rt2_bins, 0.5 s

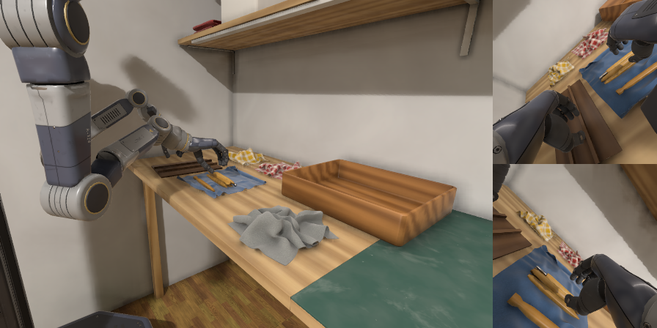R 497 1 822, 44 -10 -89, 90 7 44, 29, tips 15 25 125, 21 68 125, 4 69 126, -13 70 122, -27 71 109. L 423 197 836, 0 0 -100, -100 8 0, 30, tips 15 -24 124, 21 -69 126, 4 -69 126, -13 -69 122, -27 -72 109. Base. Camera 74 -766 1070, 56 78 -27, 81 -58 1

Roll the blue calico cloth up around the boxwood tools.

0 95 70 132 141 175 147 175 128 128 128 128 128 128 128 128 128 128 128 128 128 128 128 128 128 128 128 128 128 176 128 128 128 128 128 128 128 128 128 128 128 128 128 128 128 128 128 128
